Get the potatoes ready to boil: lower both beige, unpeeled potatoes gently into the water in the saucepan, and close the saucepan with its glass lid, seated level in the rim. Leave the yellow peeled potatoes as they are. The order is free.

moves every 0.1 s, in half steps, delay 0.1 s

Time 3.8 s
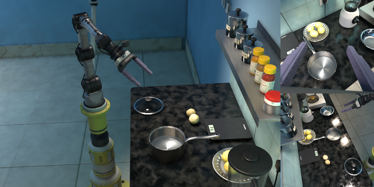C534 R501704575571556457442512420080e422669666

hold
R506508506498496503500
R515522514497490508500
R526536526497484512500
R535548534495478518500
R541556540494474520500
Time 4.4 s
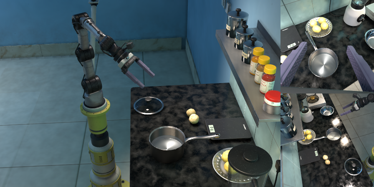C534 R507713581569563465453503412080e423669664

R543562544494472520500
R543564544494470520500
R543562544495468518500
R544562547496468517500
R544562547495468516500
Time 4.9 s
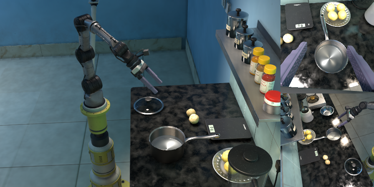C534 R518729593565573480478492403080e428670658

R543560544495468516500
R543562544495466516500
R543560544496466514500
R543560544497466512500
R542562546498464511500
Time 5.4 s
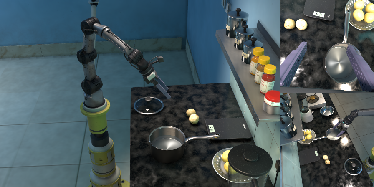C534 R531748607557582497515486402080e438672650

R540562545498464511500
R541562543499466509500
R543560544500466507500
R542560546498464506500
R540562545498462506500
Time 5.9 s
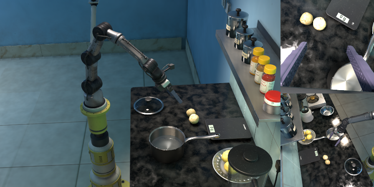C534 R541764618549586513545487412080e454677643

R540562542501464506500
R540562542502464504500
R539562544501464503500
R539560544502464501500
R538560541504464500500
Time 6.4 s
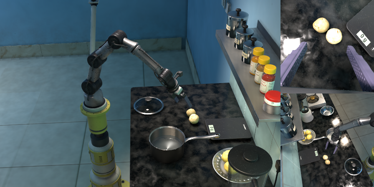C534 R553783632537588531576490436080e472687639

R535560539504466500500
R527552532503472499500
R519540522501480498500
R511524512501488498500
hold
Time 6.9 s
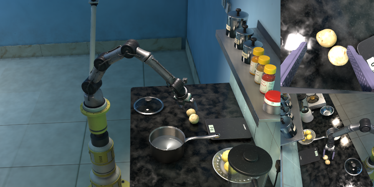C534 R558794638530587539587491452080e484697636

hold
hold
R502502501
R506518509
R511536516
R517550522
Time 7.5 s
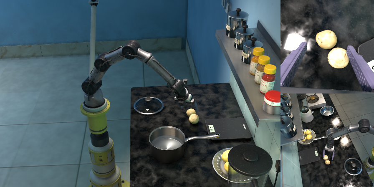C534 R560797640530587539587491452080e486700637

R520556525
R516546520
R510532514
R506516509
hold
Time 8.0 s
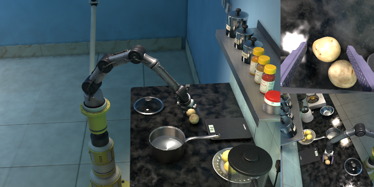C534 R563808645530587539587491452080e492706638

hold
hold
R498500499500500500460
R500500500500500500460
R501500498500500500460
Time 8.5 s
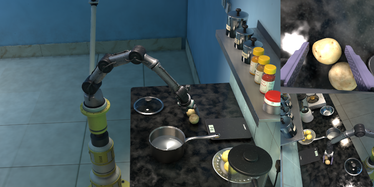C534 R563808645530587539587491452054e492706638

R500500500500500500460
R500500500500500500490
R500500500500500500490
R499492502500500500490
R498474506500502500500
R495460497501510503500
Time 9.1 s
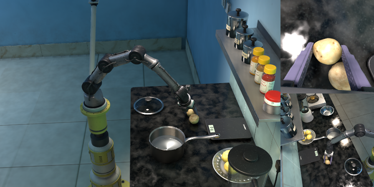C534 R563807645530587539587491452053e491704639

R487454475498520506500
R477454457498528506500
R473458445498532506500
R472462440498532506500
R471464437498534506500
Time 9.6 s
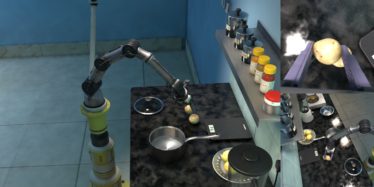C534 R558795635534589531574494433053e481695637

R470468436498534506500
R470470436500534504500
R470470436500534504500
R469472433498534503500
R469474433499534502500
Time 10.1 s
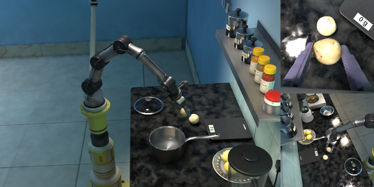C534 R549785615539591517546497411053e472688634

R469474433500534500500
R469476433500534500500
R467476432500534500500
R467480432501534498500
R468482430501534498500
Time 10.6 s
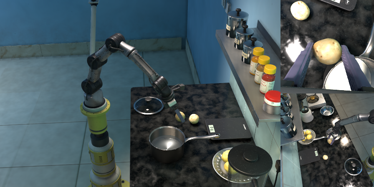C534 R542779598543590505518497402053e464685631

R468484430499534497500
R467486429500534496500
R467494432502534494500
R470502436502532494500
R476512449500526496500
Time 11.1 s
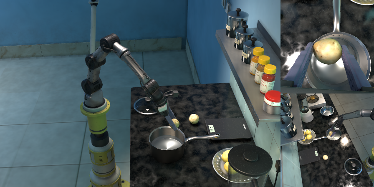C534 R532776577546588491482499402053e459684627

R487520468500520496500
R494518484499512497500
R496510495500506500500
R500502500
hold
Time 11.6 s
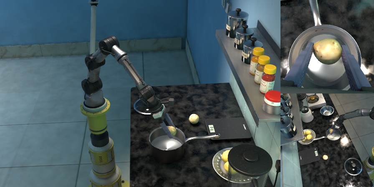C534 R531780572547587486471500404053e459685625

hold
R506520499
R509542496
R514564497
R516574494
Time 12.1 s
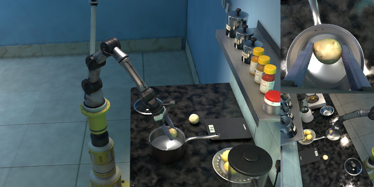C534 R532786571546588486472500404053e463689622

R513570494
R507554497
R504540498
R503534499
R500530500
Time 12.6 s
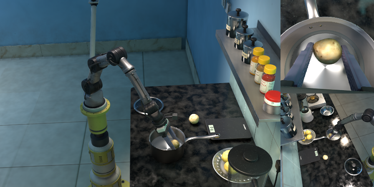C534 R535802571546588486472500404053e469697616

R500526500
R500516500
R500506500
hold
hold
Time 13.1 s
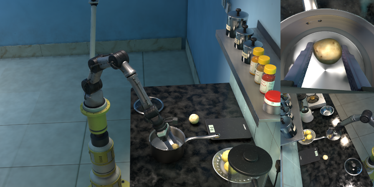C534 R535807571547587486472500404054e470700616

R499502502500500500515
hold
R500500500
hold
hold
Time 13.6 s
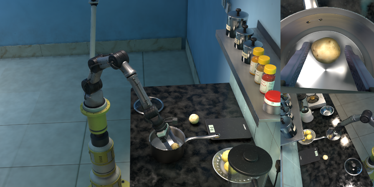C534 R535807571547587486472500404069e470700616

hold
R500482500
R500460500
R500442500
R500428500500498500511
